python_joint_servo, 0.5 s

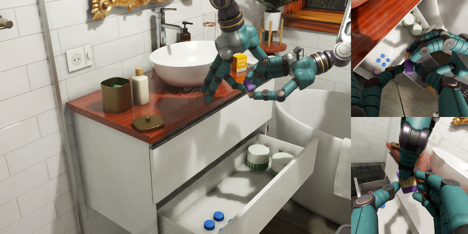R joints 32 62 23 132 -40 -50 22, 652 63 561, 66 68 -32, 74 -55 38, 49, tips 0 -42 231, 37 26 235, 0 35 235, -37 21 233. L joints -14 43 -21 98 18 50 32, 658 113 597, -13 -33 -93, -67 -67 33, 31, tips 0 31 232, 37 -164 207, 0 -28 235, -37 -164 207. Torso joints 188. Camera -2 1294 1104, 59 -68 -44, -76 -65 -3
right.servo_j([0.551, 1.083, 0.402, 2.311, -0.698, -0.881, 0.385])
right.gripper.move(0.049)
right.move_thumb(0.000, -0.042, 0.231)
right.move_index(0.037, 0.026, 0.235)
right.move_middle(0.000, 0.035, 0.235)
right.move_ring(-0.037, 0.021, 0.233)
left.servo_j([-0.236, 0.746, -0.375, 1.714, 0.308, 0.869, 0.552])
left.gripper.move(0.031)
left.move_thumb(0.000, 0.031, 0.232)
left.move_index(0.037, -0.164, 0.207)
left.move_middle(0.000, -0.028, 0.235)
left.move_ring(-0.037, -0.164, 0.207)
torso.move(0.188)

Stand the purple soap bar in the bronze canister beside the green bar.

right.servo_j([0.552, 1.082, 0.403, 2.311, -0.700, -0.881, 0.386])
right.gripper.move(0.034)
right.move_thumb(0.000, -0.032, 0.229)
right.move_index(0.037, 0.020, 0.233)
right.move_middle(0.000, 0.026, 0.232)
left.gripper.move(0.007)
left.move_thumb(0.000, 0.018, 0.228)
left.move_index(0.037, -0.153, 0.216)
left.move_middle(0.000, -0.008, 0.228)
left.move_ring(-0.037, -0.152, 0.216)
